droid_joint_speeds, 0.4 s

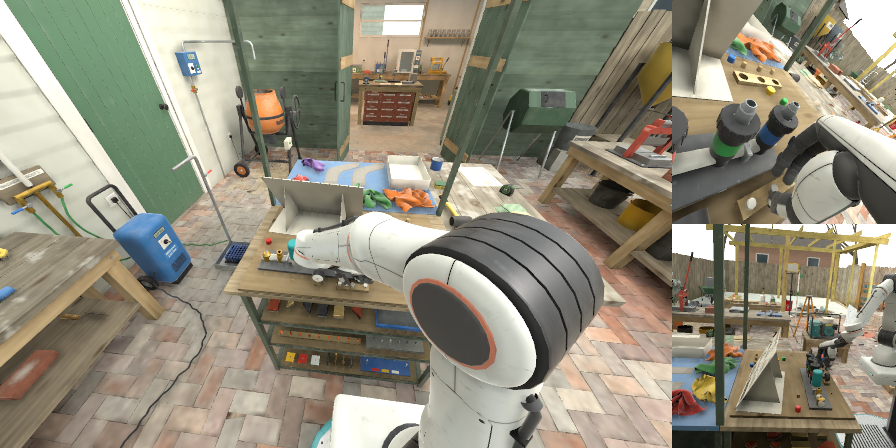R joints -38 10 122 -67 70 101, 504 164 66, 3 -3 -100, 60 -80 4, 20, tips 21 46 177, 34 87 178, 9 87 178, -14 57 94, -30 55 85. Torso joints 455. Base. Head 6 40. Camera 26 167 711, 76 9 -64, 11 -99 0

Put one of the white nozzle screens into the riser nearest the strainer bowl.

[0.00, 0.08, 0.03, -0.02, -0.09, 0.12, 0.86, 0.000, 0.000, 0.000, 0.000, 0.000, 0.000, 0.000, 0.000, 0.000, 0.000, 0.000, 0.000, 0.000, 0.000, 0.000, 0.000, 0.000, 0.000, 0.000, 0.00, 0.00]
